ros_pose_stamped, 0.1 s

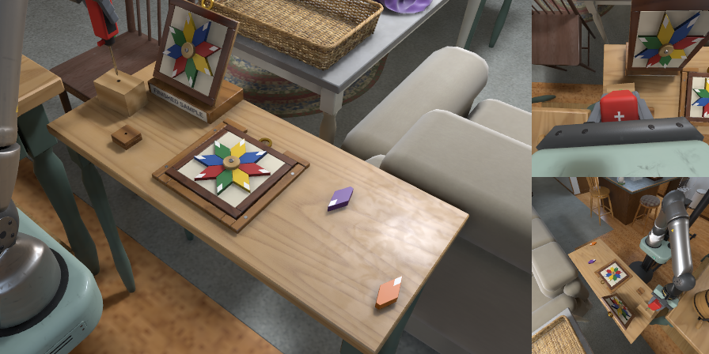R 546 373 250, 34 4 -94, 12 -99 0, 42. Base. Camera -35 -566 809, 54 44 -72, 63 -78 0
pose: {position: {x: 0.5463, y: 0.3732, z: 0.2496}, orientation: {x: -0.983, y: -0.060, z: -0.175, w: 0.011}}
gripper: {position: 0.0418}
base: {forward: 0.0000, left: 0.0000, turn_left: 0.000}

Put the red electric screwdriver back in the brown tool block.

pose: {position: {x: 0.5460, y: 0.3768, z: 0.2426}, orientation: {x: -0.982, y: -0.061, z: -0.176, w: 0.013}}
gripper: {position: 0.0315}
